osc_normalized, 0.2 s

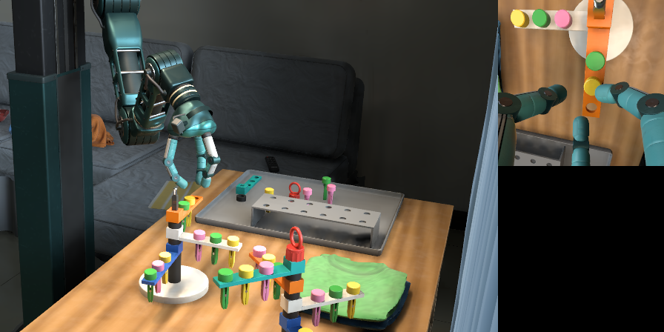R 448 -356 201, 16 -14 -98, -90 39 -20, 35, tips 0 -26 152, 22 13 153, -23 13 152. Base. Camera 965 -1640 702, -28 90 -32, 95 32 5

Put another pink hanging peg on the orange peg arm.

[0.181, 0.210, -0.030, 0.017, 0.026, 0.143, 0.51, 0.000, 0.000, 0.000, 0.000, 0.000, 0.000, 0.000, 0.000, 0.000, 0.000, 0.000, 0.000]
